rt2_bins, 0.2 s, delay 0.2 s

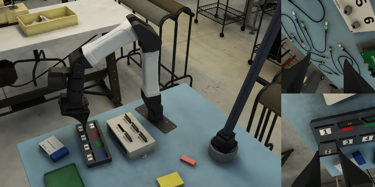R 326 -412 68, 21 -7 -98, 30 95 0, 42. L 339 312 137, 48 -7 -87, -47 82 -33, 75. Camera 682 386 817, -50 -63 -60, -78 63 -1

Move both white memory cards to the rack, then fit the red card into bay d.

0 129 128 124 128 128 128 147 128 128 128 128 128 128 0
